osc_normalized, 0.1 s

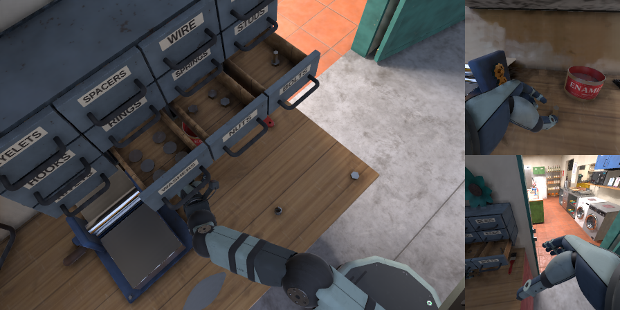R 478 -319 533, 29 70 -65, 88 -47 -11, 81, tips 13 -10 103, 18 89 104, 3 90 105, -11 90 102. L 759 237 49, 35 -68 -64, -89 -46 1, 18, tips 12 -18 104, 13 -60 105, 5 -37 63, -8 -34 56. Camera 390 329 891, 37 -22 -90, -67 -74 -9

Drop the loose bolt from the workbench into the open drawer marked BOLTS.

[0.000, 0.000, 0.000, 0.000, 0.000, 0.000, -1.00, 0.000, 0.000, 0.000, 0.000, 0.000, 0.000, 0.000, 0.000, 0.000, 0.000, 0.000, 0.000, 0.015, -0.025, -0.023, 0.000, 0.000, 0.000, 0.56, 0.000, 0.000, 0.000, 0.000, 0.000, 0.000, 0.000, 0.000, 0.000, 0.000, 0.000, 0.000]
